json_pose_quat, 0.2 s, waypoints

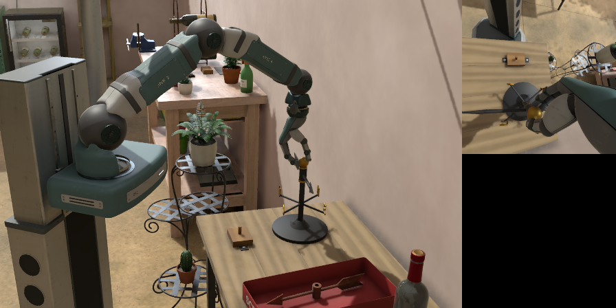R 452 461 241, 58 -15 -80, -77 20 -60, 24, tips 16 28 124, 24 67 126, 6 68 125. Base. Camera 776 -1085 897, -31 87 -38, 94 34 0
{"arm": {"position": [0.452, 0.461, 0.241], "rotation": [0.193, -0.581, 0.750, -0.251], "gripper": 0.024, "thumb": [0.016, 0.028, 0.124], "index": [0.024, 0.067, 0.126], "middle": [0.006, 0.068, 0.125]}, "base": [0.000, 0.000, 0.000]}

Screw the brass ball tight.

{"arm": {"position": [0.453, 0.463, 0.241], "rotation": [0.121, -0.367, 0.875, -0.293], "gripper": 0.010, "thumb": [0.016, 0.036, 0.123], "index": [0.023, 0.063, 0.125], "middle": [0.006, 0.065, 0.124]}, "base": [0.001, 0.000, 0.000]}
